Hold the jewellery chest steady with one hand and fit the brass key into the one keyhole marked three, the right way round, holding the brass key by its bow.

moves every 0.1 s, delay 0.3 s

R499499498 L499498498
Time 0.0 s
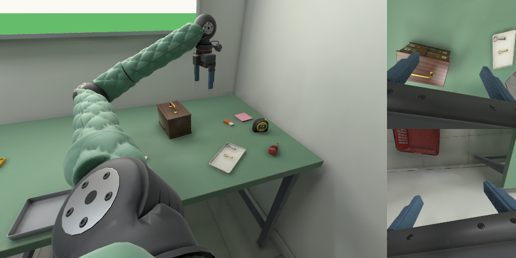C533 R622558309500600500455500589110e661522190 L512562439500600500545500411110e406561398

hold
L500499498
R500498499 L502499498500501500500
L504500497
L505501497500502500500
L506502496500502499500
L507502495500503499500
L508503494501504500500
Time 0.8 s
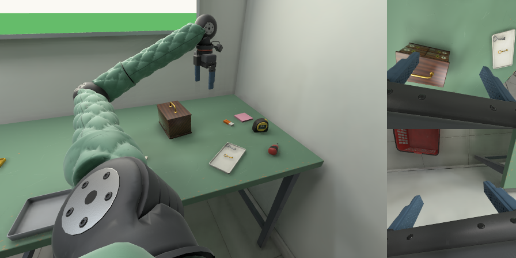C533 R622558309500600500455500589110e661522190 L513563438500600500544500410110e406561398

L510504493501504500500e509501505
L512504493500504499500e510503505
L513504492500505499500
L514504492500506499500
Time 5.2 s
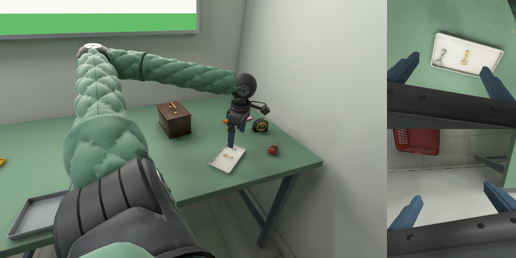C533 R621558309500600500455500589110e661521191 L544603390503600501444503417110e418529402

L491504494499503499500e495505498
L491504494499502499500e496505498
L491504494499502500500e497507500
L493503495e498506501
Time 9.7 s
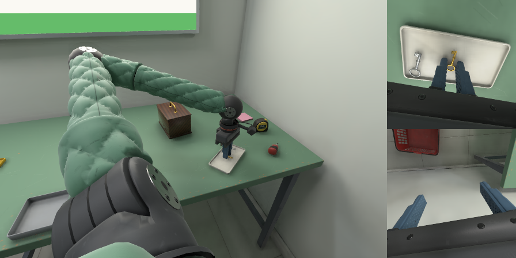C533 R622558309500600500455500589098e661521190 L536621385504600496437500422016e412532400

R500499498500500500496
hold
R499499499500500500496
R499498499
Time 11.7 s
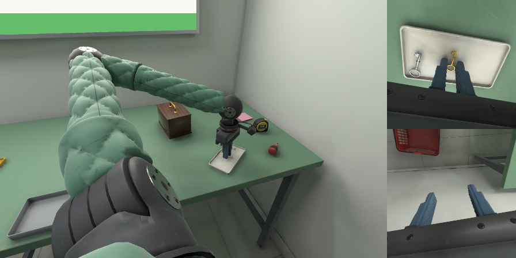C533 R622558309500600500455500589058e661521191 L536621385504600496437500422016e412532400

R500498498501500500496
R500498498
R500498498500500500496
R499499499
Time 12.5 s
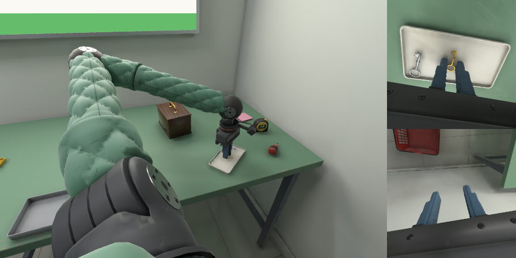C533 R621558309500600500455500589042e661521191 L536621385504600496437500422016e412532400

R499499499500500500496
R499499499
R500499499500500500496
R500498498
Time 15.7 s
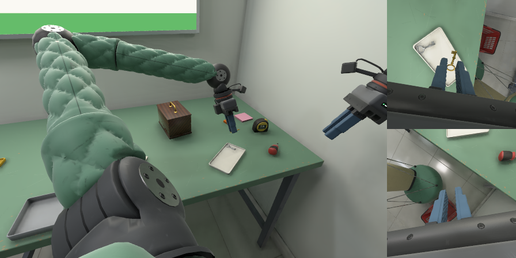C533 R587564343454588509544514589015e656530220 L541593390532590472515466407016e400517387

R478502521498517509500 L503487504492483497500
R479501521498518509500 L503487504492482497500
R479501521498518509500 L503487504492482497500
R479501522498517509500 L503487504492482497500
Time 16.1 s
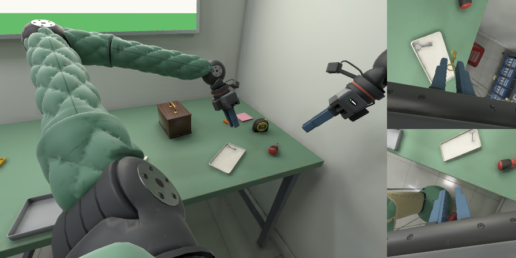C533 R578565352446582519561524575015e654532225 L542588393542586470536454419016e397513384

R479501522498517509500 L503487505492483497500
R480502521498517509500 L503487505492483497500
R479502521498517509500 L504487505492483497500
R479501521498518509500e490494517 L503487505492483498500
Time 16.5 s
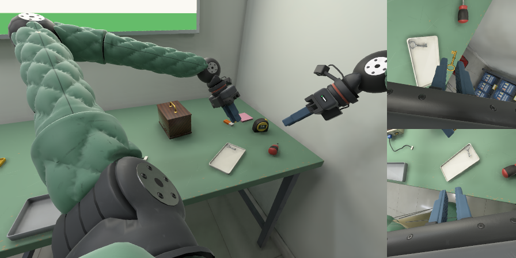C533 R569567362441575530574535557015e652533230 L544584395553580473553444436016e395510380

R480501522498518509500e489489516 L503487505492482498500
R480501521499517509500e488488517 L502487505492482497500
R481501521499517509500e486485518 L502487505492483497500
R481501522498517509500 L502487505492483497500
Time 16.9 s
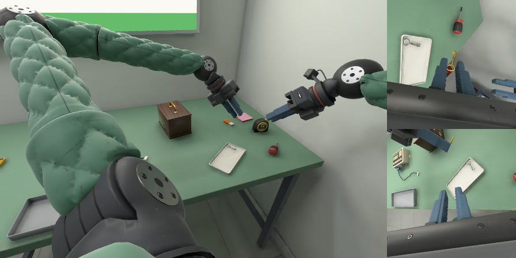C533 R561568372441569542581547536015e650530235 L545579397562575478564435458016e393506376

R481502521498517509500 L503488505492483497500
R483501519498516508500 L502488505493484497500
R485500515498514507500 L502489504494487498500
R490500511499510505500 L501491502496490499500
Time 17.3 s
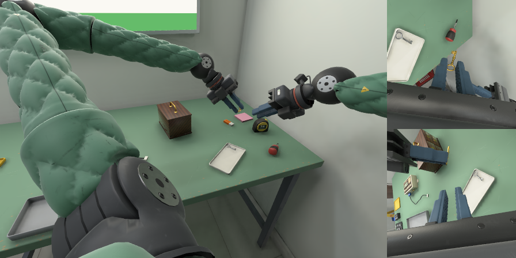C533 R553569381444563554580559514015e644522241 L547574400569571486569429483016e392499372

R493500507500506503500 L501494501497493499500
R497499503500503501500
hold
hold
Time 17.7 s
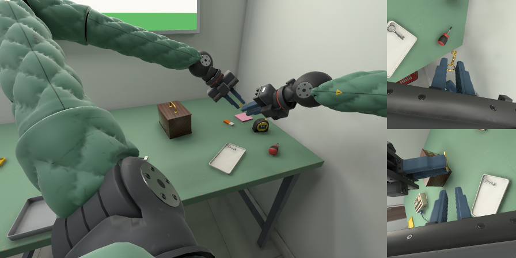C533 R547570389449559563574567497015e636510246 L548571402573568493568427503016e394492368

R499498498
hold
hold
hold
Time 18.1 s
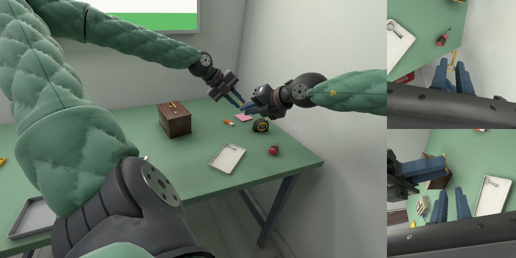C533 R547570390450559564574568495015e634507247 L548570403574567494568427506016e394491367

R499497497
L500498498
hold
hold
R499499510500501500500
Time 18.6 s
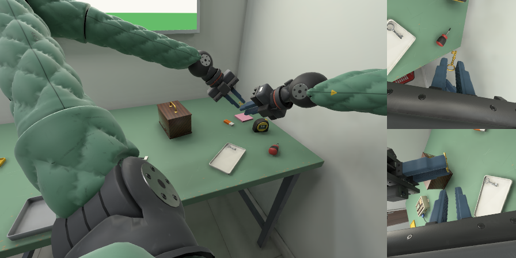C533 R546570389450559564574568495015e634506247 L548570403574567494568427506016e394491367

R499500520
R499501523
R500501517
R500499510
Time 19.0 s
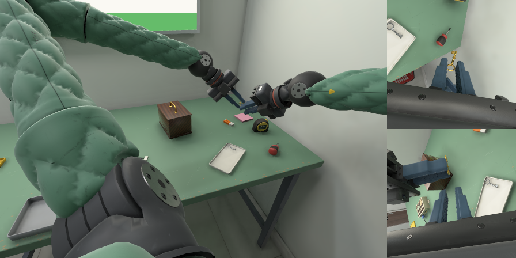C533 R546570392451559564574568495015e633507248 L548570403574567494568427506016e394491368

R499498505
hold
hold
R499499499
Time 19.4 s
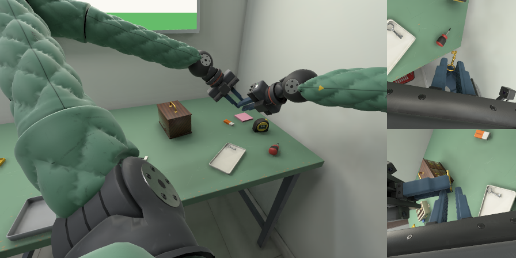C533 R547571399451559564573568494015e631511253 L548570402574567494568427506016e394491367

hold
hold
hold
R500498498501500500485
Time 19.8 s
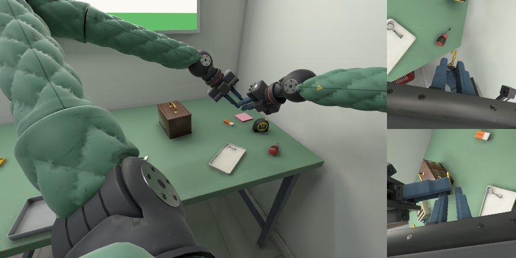C533 R546571400451559564574568494015e631512254 L548570402574567494568427506016e394491367

hold
hold
R499498499
hold
hold
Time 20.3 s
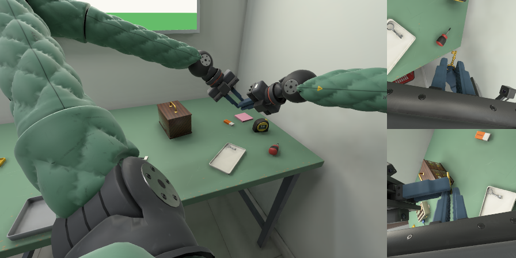C533 R547571400451558565574568495002e631512254 L548570402574567494568427506016e394491367

L500498498500500500519
hold
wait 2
L499498499
hold
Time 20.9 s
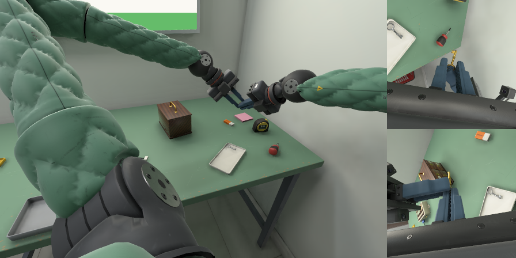C533 R547571400451558565574568495002e631512254 L548570402573568494568427506016e394491367

hold
hold
L498497498
L492492499
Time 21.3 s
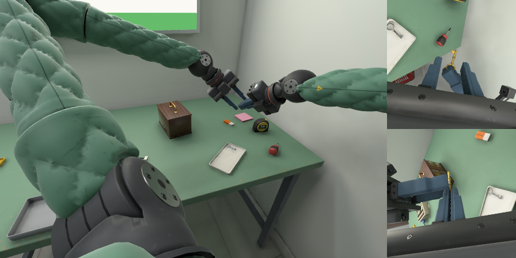C533 R546571400451558565573568495002e631512254 L548570402574568494568427506035e394491367

L484486500e487509494
L472484506499498503500e481512489
R499498498500500499500 L462486512497497507500e483505485
R498501497501497498500 L457494519495496510500e487505489
R498503496503494497500 L457502523494496513500e493505496
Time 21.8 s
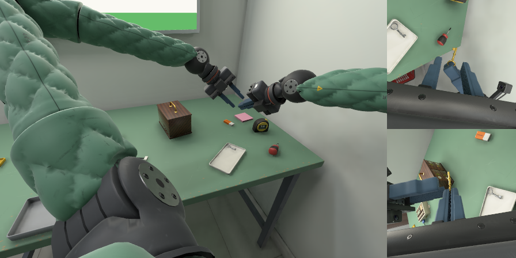C533 R546571400451558565573568495002e631512254 L543567403573568494568427506035e390492364

R498508494504490496500 L457508526494495514500
R498510492505487495500 L457510527493495515500
R497511491506485494500 L457510526493495515500
R496510491507484493500 L457510526493494515500
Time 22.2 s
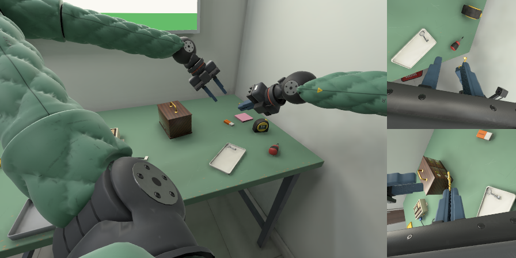C533 R546572399449558563576565501002e633515254 L527566412563577493577439515035e384493357

R495510491507484493500 L457510526494494515500e511494509
R495510491506485494500 L458510526494495515500e509503514
R496511491506485494500 L457511526493495515500
R496511491506485494500 L457511526493495515500
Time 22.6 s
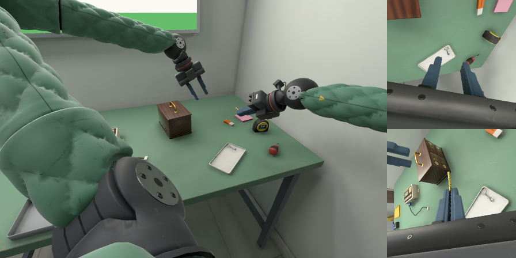C533 R545577396441558556579557523002e638532254 L509571423546588489586458527035e385488355

R497511491506485494500 L458509526493495515500
R497510491506486494500 L459508525494495515500
R497509492505488495500 L465508521495495513500
R497506493504490496500 L471506516496496511500
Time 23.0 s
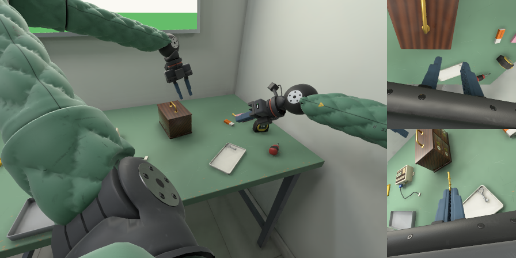C533 R543583393435559548576547545002e640546255 L491576434528594483591479537035e388486357

R497504495503493497500 L480503510497498507500
R498502496502496498500 L488501506499499504500
R499500498501498499500 L494500502500499502500
hold
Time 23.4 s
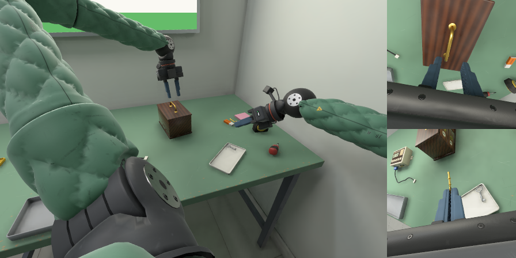C533 R542587390432561541570538560002e639554255 L478579443514596477590497543035e394483361

hold
hold
hold
L502511495500500500485
L504523491e507508514
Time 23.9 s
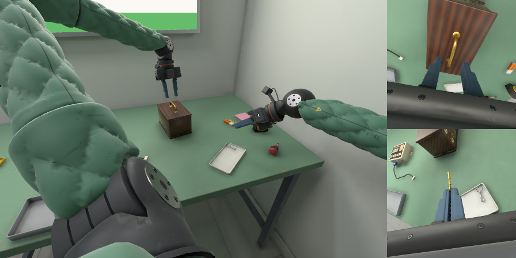C533 R542587390432561540569537562002e639556256 L476580444512597477590500544035e396482362

L504526490
L502520492
L501513495500501500500
L501506497
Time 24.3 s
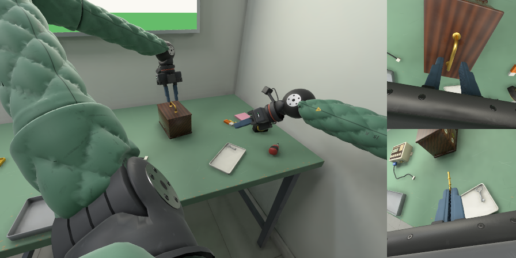C533 R542587390432561540569537562002e639556256 L477586442512596476590500544021e396483363

L500501498
hold
L499498498
hold
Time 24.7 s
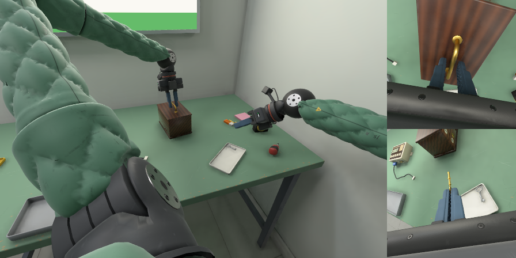C533 R542587390432561540569537562002e639556256 L478592441511596476590500543020e397485365

L500498499500500500480
R499499498 L500498499
R499500498500499499500
R498501498501498499500
R497501497502497498500
R496503497502495498500 L499496498
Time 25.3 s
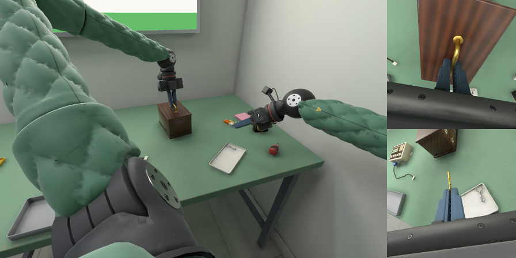C533 R542587390432561540569537562002e639556256 L477592441511596476590500543007e397485365

R495504496502494497500 L500493497
R493508496503491497500 L501491494500501500500
R492511494505488495500 L503490489501503500500
R491513493506487495500 L506492482501506500500
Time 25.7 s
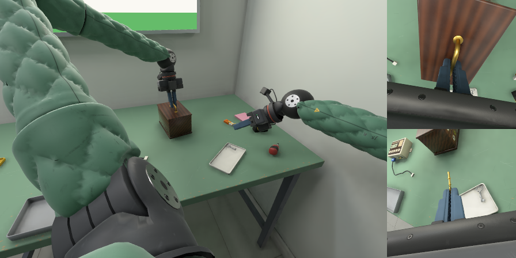C533 R541589389431562538567534566002e639557256 L477592441511596476590500543007e397485365

R490512493506487494500 L508492476500509500500
R490513494506486494500 L512494464499514500500
R491513494505487494500 L516495454500517500500
R491514494505487494500 L518496448500519499500e500499499
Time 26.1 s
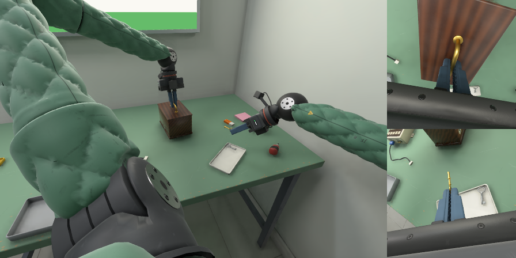C533 R538594387430564531558526577002e637562258 L479590437510597476592500540007e396483362

R491513494506487494500 L519495446500520499500
R491513494506487494500 L518496447500519500500
R491513494505487494500 L518497449500519500500
R493511495504489495500 L515497458500516500500
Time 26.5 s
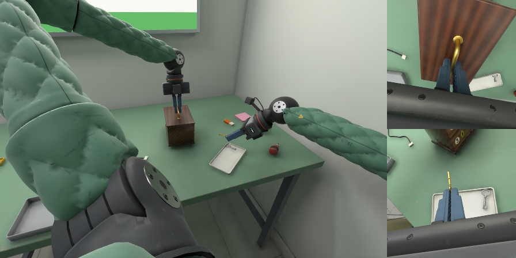C533 R534600385430568523543515589002e634566262 L485589419504597474599501517007e395481359

R495508496503492497500 L512497468499512499500
R496506497502494497500 L509496475499509499500
R496505497502495497500 L508496478500508500500
R497503497502495498500 L505498482501506500500
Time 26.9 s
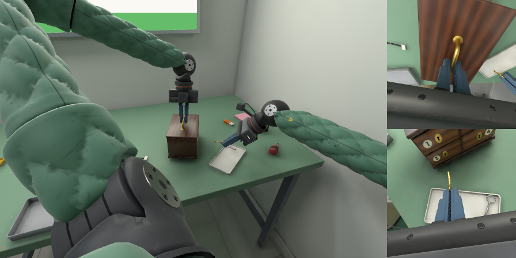C533 R531606384432572515527505596002e631569265 L492590399497597475600501490007e394480358

R498502497502496499500 L504499485500505500500
R498501498501498499500 L503500491
R498500498501499499500 L502501495
R499500499501499499500 L500501498
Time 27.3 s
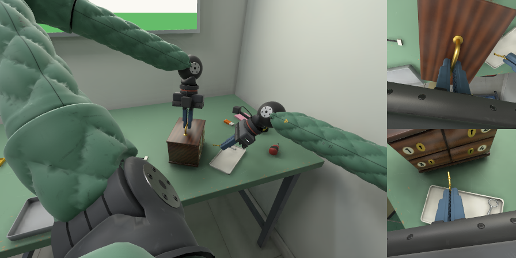C533 R530608383434574512520501598002e629570266 L495590390494597475598501479007e394481358

L499499499
R499498498
L499497499500501500500
hold
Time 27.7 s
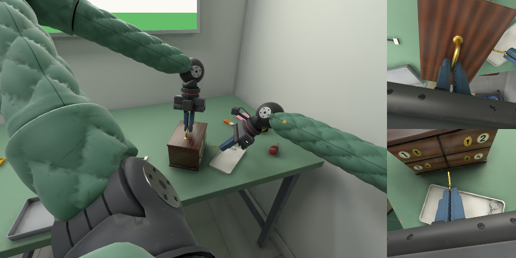C533 R529609383435575511517500599002e629570267 L496592388493596475597500476007e394482359

L500497499
hold
hold
R495503490
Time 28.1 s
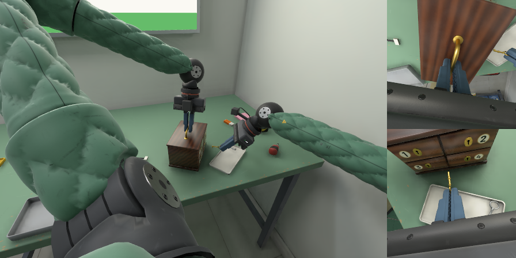C533 R529609383435575511517500599002e629570267 L496592388493596474597500476007e394482360

R490507481500501500500
R487509476
R487508477500501500500
R487506482
R487503490
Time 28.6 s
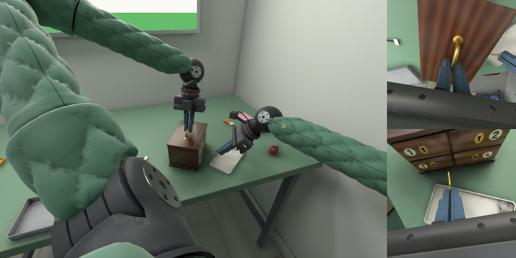C533 R526612378435575512518500598002e630570265 L496592388493596474597500476007e394482360

R489500496
R493499499
hold
R499499499500501500500
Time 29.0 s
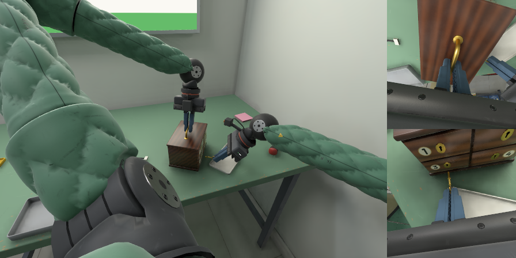C533 R521614373435575512518500598002e632571264 L496592388493596474597500476007e394482360

hold
hold
hold
R498498499
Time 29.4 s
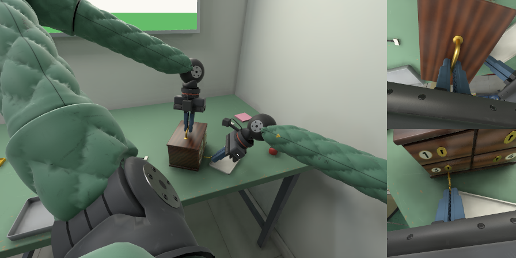C533 R520615373435575513519500598002e631571264 L496592388493596475597500476007e394482360

R496498500
R495498500
R496498499
R497498499
R497499499
R496499500
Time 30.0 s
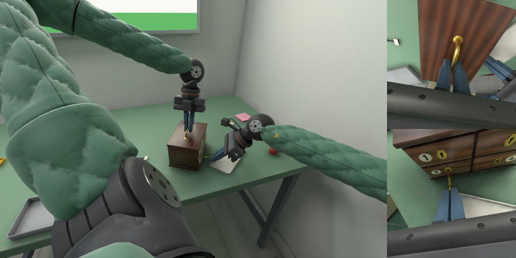C533 R519615373435575513519500598002e631571265 L496592388493596475597500476007e394482360

R496499500
R496498499
R495498499
R494498500
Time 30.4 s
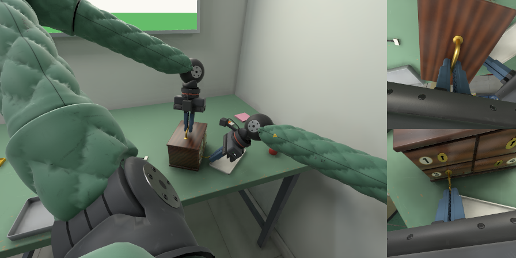C533 R518615373435575513519500598002e630571266 L496592388493596475597500476007e394482360

R495498500
R495498500
hold
hold
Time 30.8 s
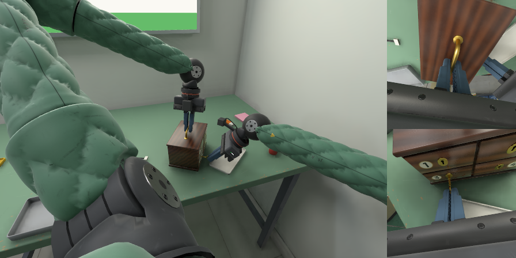C533 R516615374435575513519500598002e629571267 L496592388493596475597500475007e394482360

R498498499
hold
hold
R499498499500500501538
hold
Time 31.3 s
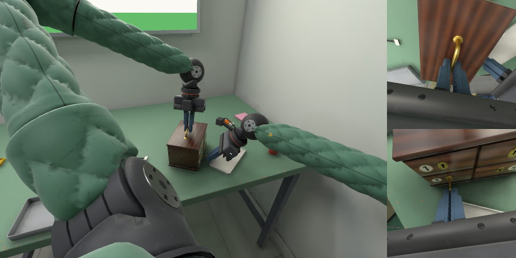C533 R515615374435575513519500598002e628571267 L496592388493596475597501475007e395482360

hold
hold
hold
hold
hold
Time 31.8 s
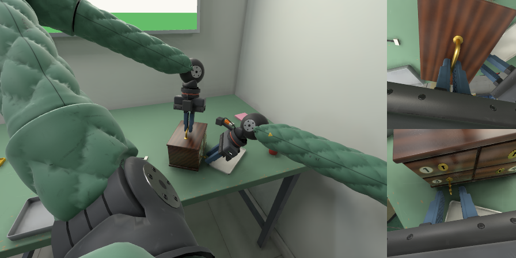C533 R515614374435575512519500598038e628571267 L496592388493596475597500476007e394482360

hold
R501498498
R506492497
R512484496
R518473495e507486495
R522465495e509483493 L500496499e504501506
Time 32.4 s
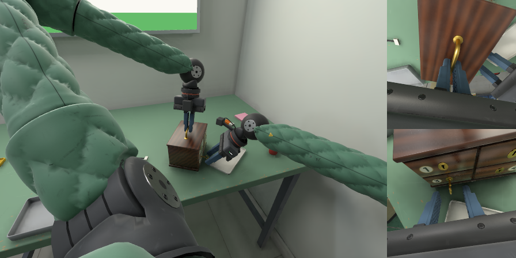C533 R515614374435575512519500598040e628571267 L496592388493596475597500476007e395482360

R524460495 L500494499
R521460494 L499492500
R517466495 L497492503500498500500
R513471496 L495492509500496500500
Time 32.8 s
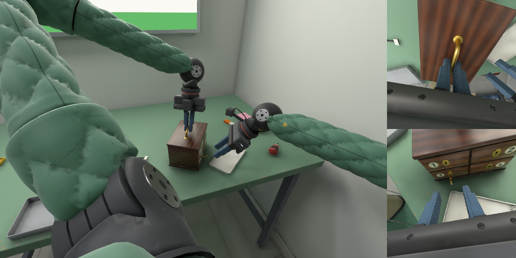C533 R523603373435575513519500598040e633565264 L496592388493596474597500476007e395482359

R508481497 L494493515501494500500
R505487498 L492495522501491500500
R502494498 L487496534500486500500
L483497544500483500500
